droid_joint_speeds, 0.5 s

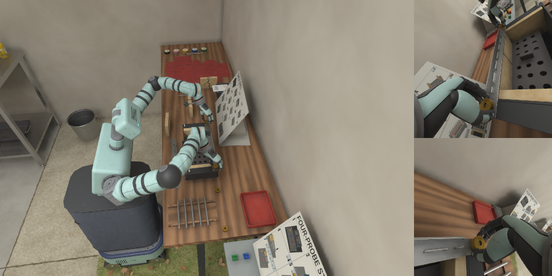R joints 138 50 -101 97 127 -113 151, 575 -109 995, 0 1 -100, 72 -69 -1, 21, tips 12 22 104, 20 56 105, 5 56 105. L joints 107 85 -71 101 128 -73 19, 573 230 996, 0 1 -100, -72 69 1, 21, tips 13 -23 104, 20 -56 105, 5 -57 105. Torso joints 124. Base. Camera 433 -904 2026, 9 69 -72, 99 -13 0

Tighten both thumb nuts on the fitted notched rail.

[0.05, -0.03, -0.06, -0.02, 0.07, -0.02, 0.10, 0.67, -0.005, -0.025, 0.003, 0.001, 0.013, 0.001, 0.000, 0.010, 0.001, -0.02, -0.01, 0.03, -0.02, 0.07, -0.03, -0.11, 0.67, 0.000, 0.023, 0.004, 0.002, -0.015, 0.002, 0.000, -0.019, 0.004, 0.000, 0.000, 0.000, 0.000]
